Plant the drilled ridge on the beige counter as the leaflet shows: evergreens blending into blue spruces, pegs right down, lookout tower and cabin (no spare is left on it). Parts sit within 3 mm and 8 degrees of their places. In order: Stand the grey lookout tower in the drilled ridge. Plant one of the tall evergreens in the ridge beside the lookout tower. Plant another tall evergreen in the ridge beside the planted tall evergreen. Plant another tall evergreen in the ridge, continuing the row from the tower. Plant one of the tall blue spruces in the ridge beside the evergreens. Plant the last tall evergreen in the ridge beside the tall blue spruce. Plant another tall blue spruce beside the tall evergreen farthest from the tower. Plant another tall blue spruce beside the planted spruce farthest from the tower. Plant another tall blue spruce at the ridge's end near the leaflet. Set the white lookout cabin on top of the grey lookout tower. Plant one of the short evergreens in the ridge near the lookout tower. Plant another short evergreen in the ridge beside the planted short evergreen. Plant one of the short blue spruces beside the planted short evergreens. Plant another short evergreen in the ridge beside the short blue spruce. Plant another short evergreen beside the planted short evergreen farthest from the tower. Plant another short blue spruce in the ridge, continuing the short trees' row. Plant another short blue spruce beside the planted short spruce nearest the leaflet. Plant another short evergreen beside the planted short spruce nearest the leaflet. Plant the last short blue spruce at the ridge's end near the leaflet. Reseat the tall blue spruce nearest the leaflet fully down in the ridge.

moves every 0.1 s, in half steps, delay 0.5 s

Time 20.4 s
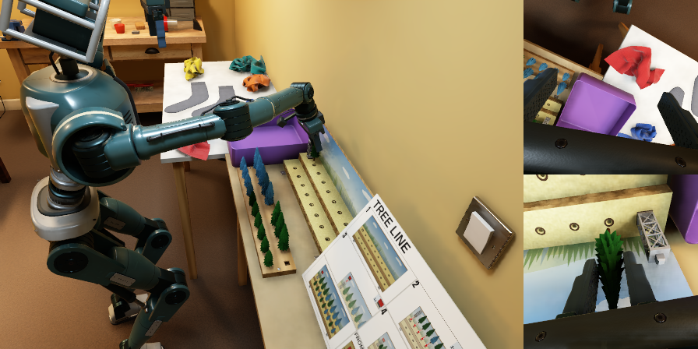C537 R551662504535593511470500595028e486604439 L426581512500600500457500590110e376550562

hold
hold
hold
R500512500
R500524500499500498500
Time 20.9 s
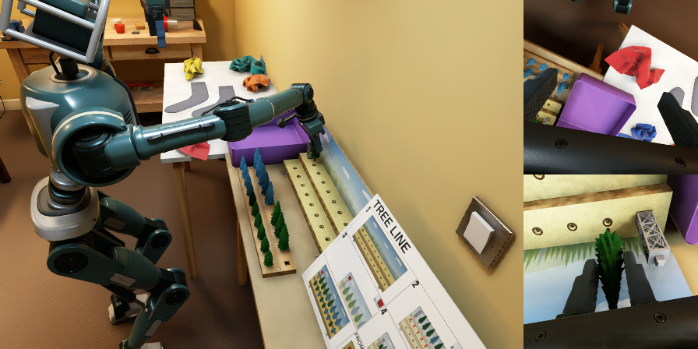C537 R551662504535593511470500595028e486604439 L426581512500600499457500590110e376550562

R500526500
R499520498
R501516497
R503516496
R503512496
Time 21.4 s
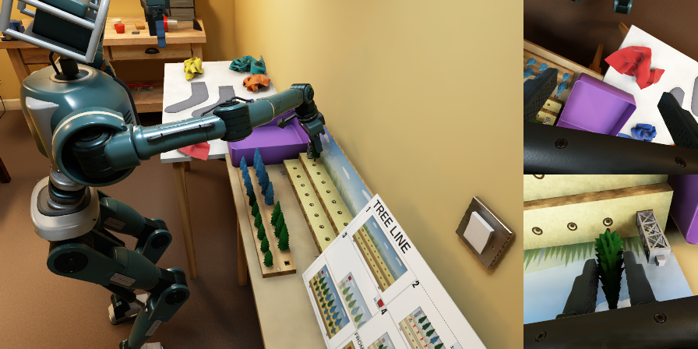C537 R551664504535593511470500595028e486605439 L426581512500600499457500590110e376550562

R501508497
hold
hold
R501502497499500498507
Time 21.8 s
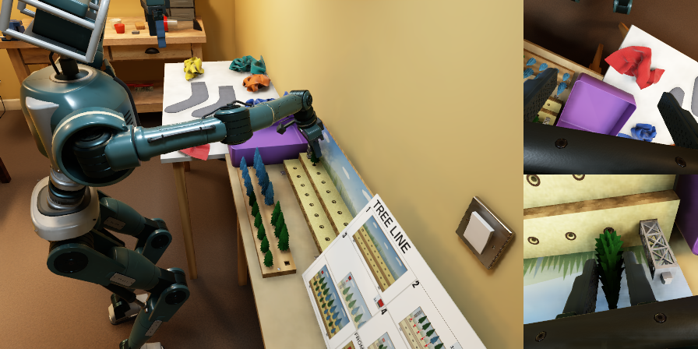C537 R551668504536593511470500595028e486607439 L426581512500600499457500590110e376550562

hold
R500500500
hold
hold
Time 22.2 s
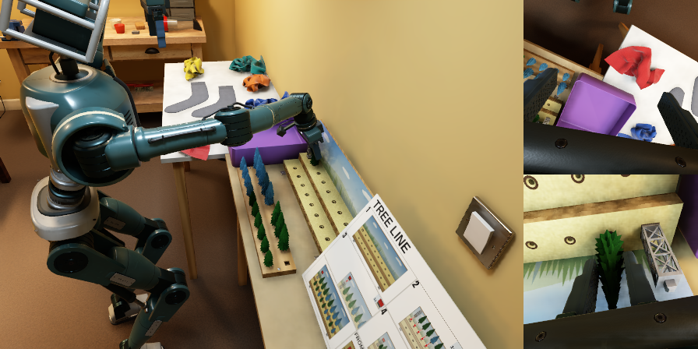C537 R551670504536593511470500595028e486608439 L426581512500600499457500590110e376550562

hold
hold
hold
hold
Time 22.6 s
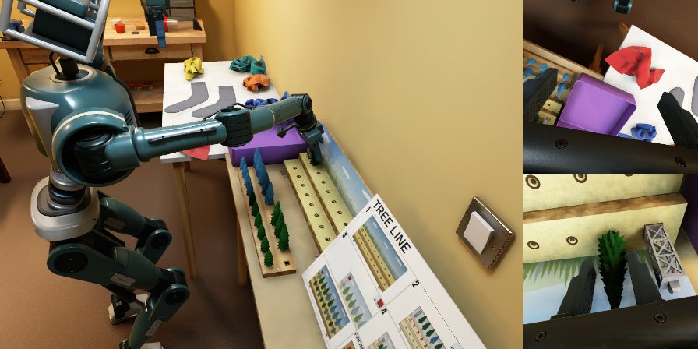C537 R552670503536592511470501595035e486607438 L426581511500600499457500590110e376550562

R498500501
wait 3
R489484496
R477468494
R465456484501502502500
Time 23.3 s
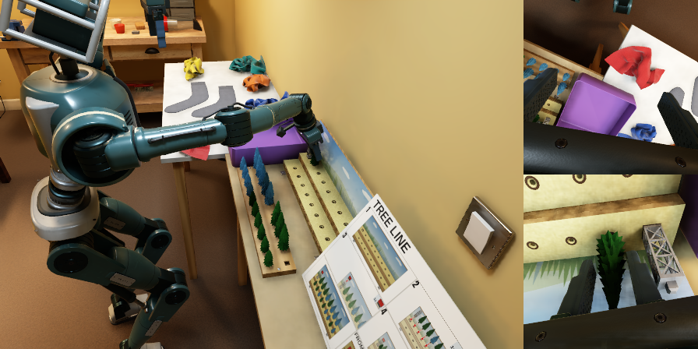C537 R551670504536592511470501595035e486607438 L426581512500600499457500590110e376550562

R459454471
R461468443499504503500
R465486415499504503500
R468498398501504502500e500472391
R468502393502504504500
